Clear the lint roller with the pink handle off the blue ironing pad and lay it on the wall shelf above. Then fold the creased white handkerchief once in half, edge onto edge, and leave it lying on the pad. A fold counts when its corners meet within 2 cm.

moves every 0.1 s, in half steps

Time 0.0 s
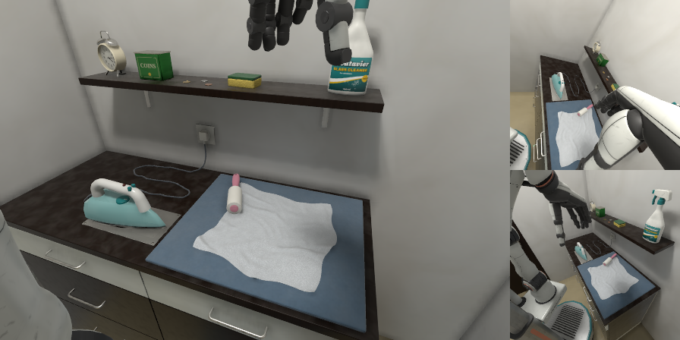C531 R509504334499600500457500590136t521485675i530648677m506649678r482650673l460647646e450500278

R498500500
R496506507500504500500t500506501i500494501m500494500r500494500l500496502
R496518520500514500500t500511501i500489501m500488500r500488500l500492504
R492532535500522500500t500512501i500488501m500488500r500488500
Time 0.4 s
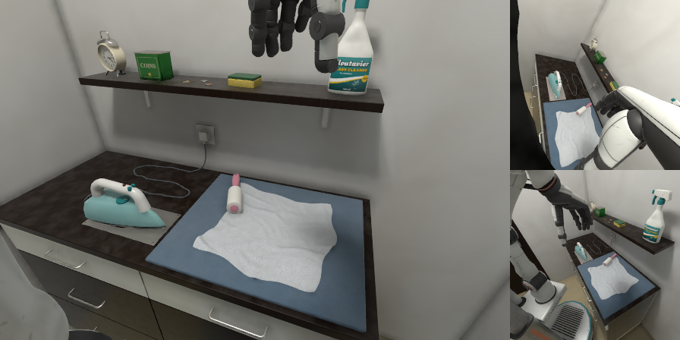C531 R509507337498600499463500593125t521493677i530639678m506640678r482641673l460641649e448500277

R492542547500530498500t500512500i500489500m500488500r500488500
R490546555502536498500t500512500i500489500m500488500r500488500l501497502
R490548557505538497500t500512500i500490500m500488500r500488500l501496502
R488550555505536497500t500513500i500489500m500488500r500488500
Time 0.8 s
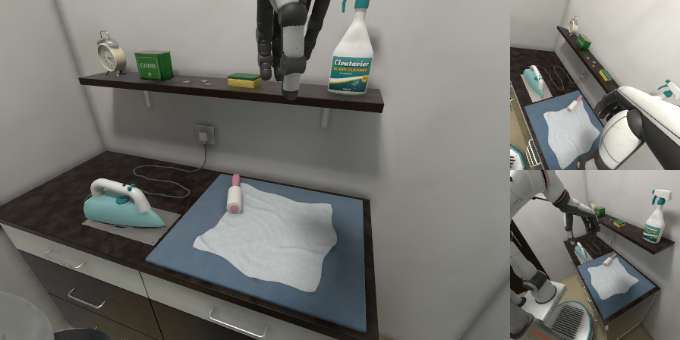C531 R507518348499600498489502599096t521508677i530625678m506625678r482625673l461636651e438500273

R486552554505536497500t500511500i500489500m500488500r500489500l500494503
R487552552505538497500t500503500i500499500m500499500r500496500l500491503
R487552552505538497500t501515499i500493499m500496499r500496500l500487503
R485554552505536497500t500502500i500497500m500497500l500501500
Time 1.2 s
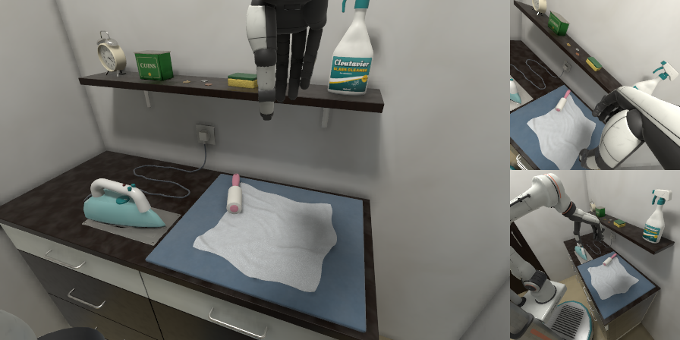C531 R505530360499600499517502599074t522521676i530616678m506618677r482617673l462620657e432501266

R485556550504536499500t500509500i500493500m500495500l499503499
R483558550504538499500t499495500i500500501m500499500l499500499
R481558549504536499500i500501500l499496500
R482558547504534499500l499497500
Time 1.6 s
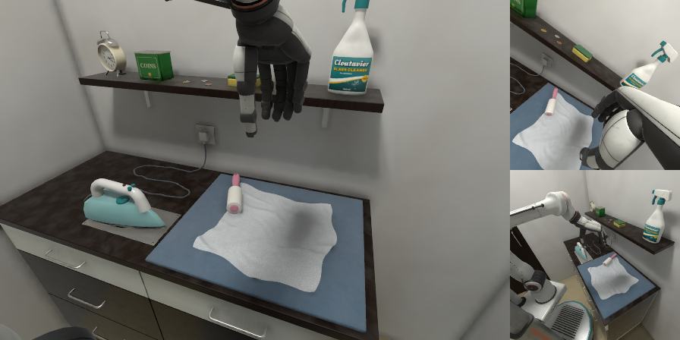C531 R501543370499600500543501590075t521519676i530615678m506615677r482616673l462616658e431502260

R482558547506536501500l499501499
R480560547510536502500l499504498
R478562544510536502500l499505498
R477564542507536504500l499505498
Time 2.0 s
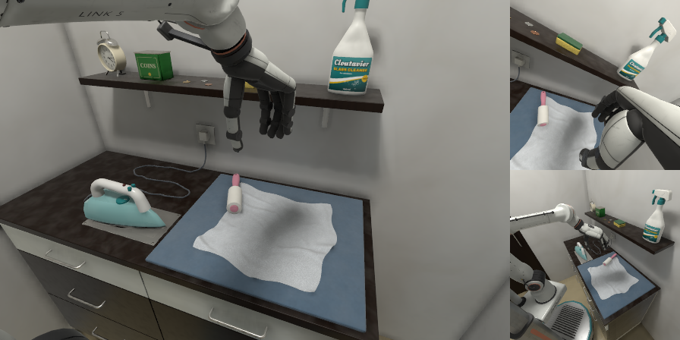C531 R497556380497600505567498575076t521518676i530615678m506616677r482616673l462614658e434502257

R477564542507534504500l499505498
R477566542507534504500l499505498
R475566540507536504500l498505498
R474566537507536504500l498505498
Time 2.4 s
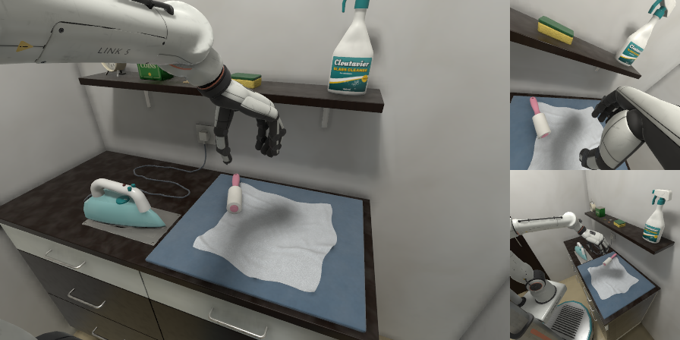C531 R493568389497599510582497556076t521518676i530615678m506616677r482616673l463614658e440501261

R474566537505536505500l498505498
R476566538505536505500l499506498
R475566540507536504500l499506497
R476566538507534504500
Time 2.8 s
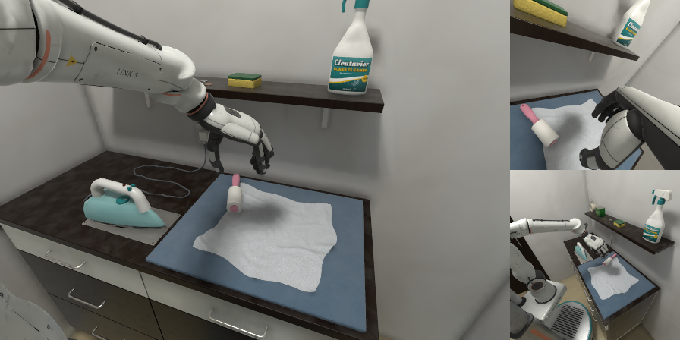C531 R488583397498599515595497532076t521518676i530615678m506616677r482616673l462616658e444500272

R478566538505536505500
R481566541505534505500
R480570545505532505500l500500499
R480576547505522503500
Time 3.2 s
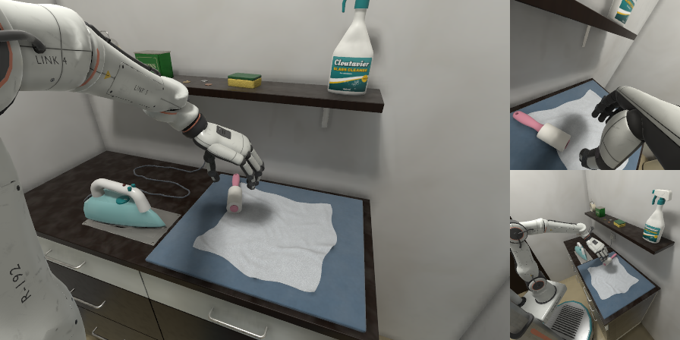C531 R483600408500598520600500504076t521518676i530615678m506616677r482616673l461619655e445501290

R480582553504510501500
R482584555
R484582556
R488566547
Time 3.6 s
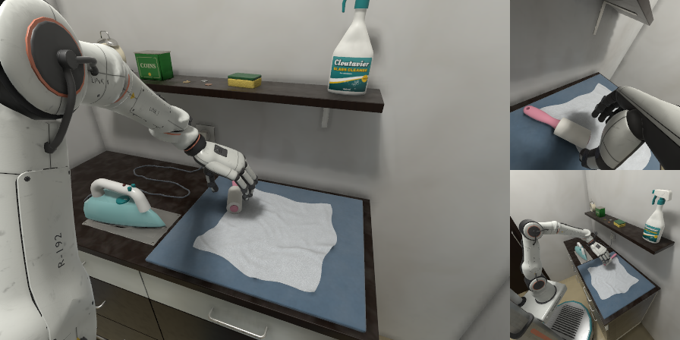C531 R479618420500598520600499501076t521518676i530615678m506616677r482616673l461619655e445506309

R493548533
R496524518
R499506504
hold
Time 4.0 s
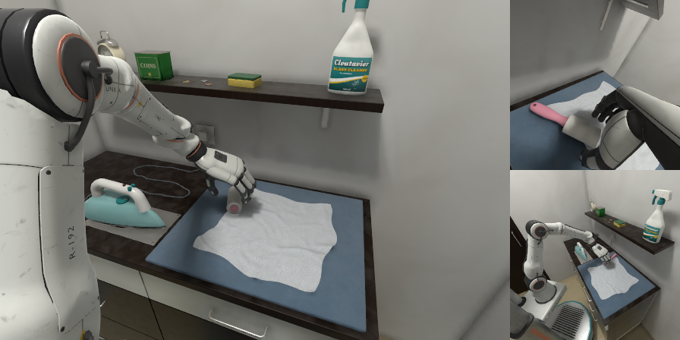C531 R478623424500598521600499501076t521518676i530615678m506616677r482616673l461619655e445509316

hold
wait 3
R500496498
hold
hold
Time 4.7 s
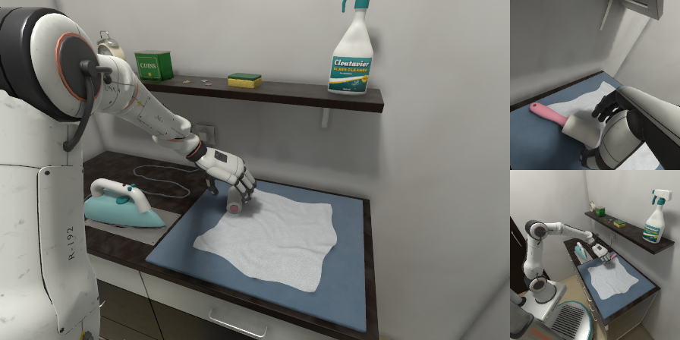C531 R478623424500598521600499502076t521518676i530615678m506616677r482616673l461619655e445509316

R502498500
R507502516
R514508532
R517518536
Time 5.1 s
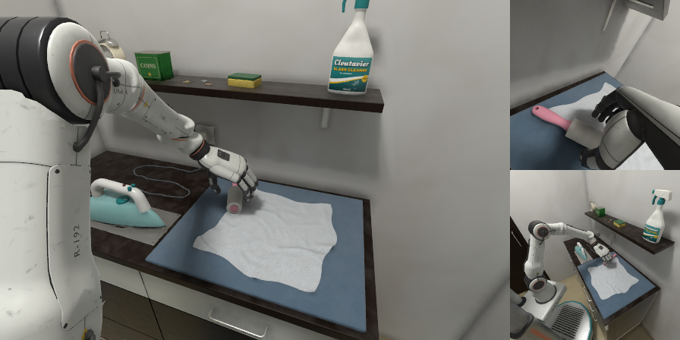C531 R480624429500598521600500502076t521518676i530615678m506616677r482616673l461619655e445511319

R513526534
R508532522500500500500
R506534511
R503532505
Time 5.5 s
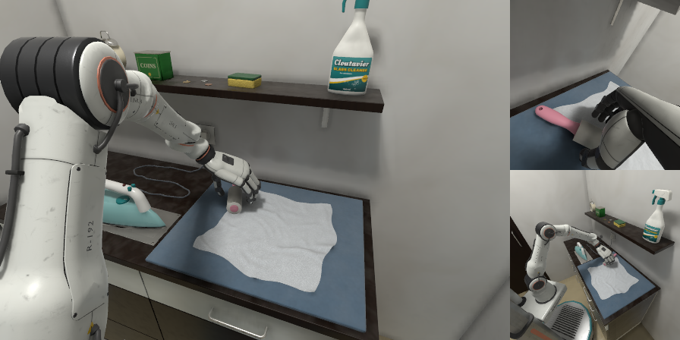C531 R482631433500598520600500501076t521518676i530615678m506616677r482616673l461619655e446516326

R500528500
R500516498
hold
hold
Rt500503501i500497500m500498501r500497500l500496500
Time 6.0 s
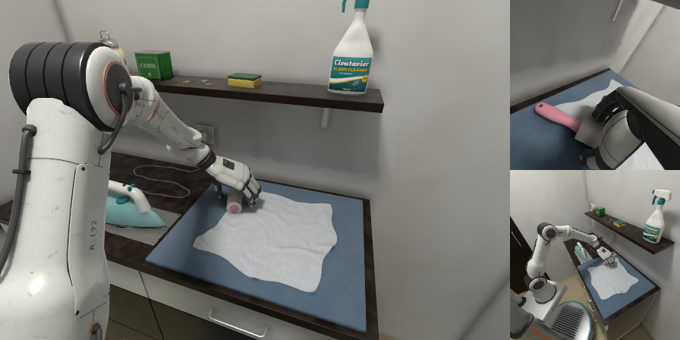C531 R482635433500598521600500502076t521518676i530615678m506616677r482616673l461619655e446517328

R498498498t500505500i500495500m500496500r500495500l500493500
Ri500495500m500495500r500495500
Rt500504500i500495500m500495500r500495500l500493500
Rt500504500i500495500m500495500r500495500l500493500
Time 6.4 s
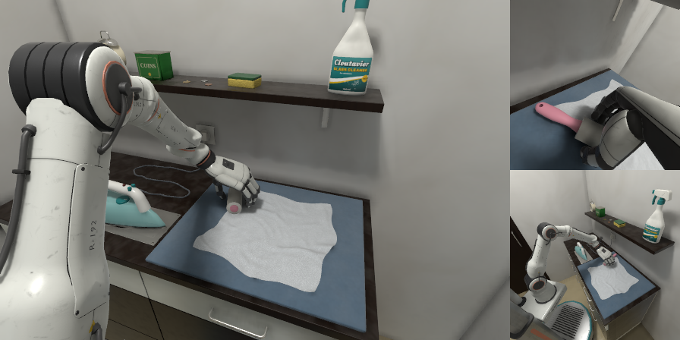C531 R482635433500598521600500502064t521523677i530609678m506610678r482609673l461610655e446517328

Ri500495500m500495500r500495500l500494500
Rt500504500i500494500m500495500r500495500l500494500
Rt500504500i500494500m500495500r500495500l500494500
Rt500504500i500494500m500495500r500495500l500494500
